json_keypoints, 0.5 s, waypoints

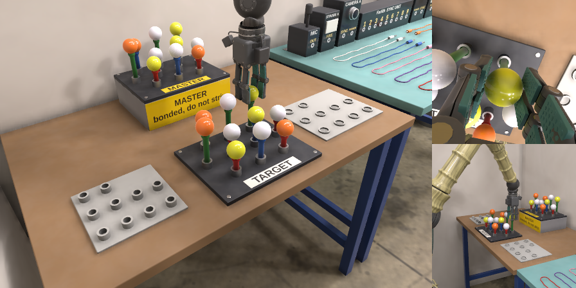R 709 -207 124, 0 0 -100, -29 -96 0, 40. Camera 257 476 514, 54 -63 -56, -78 -63 -4
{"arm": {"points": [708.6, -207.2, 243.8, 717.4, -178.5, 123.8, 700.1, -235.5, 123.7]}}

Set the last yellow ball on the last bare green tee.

{"arm": {"points": [709.4, -207.2, 244.7, 719.7, -171.1, 124.8, 698.3, -242.5, 124.6]}}
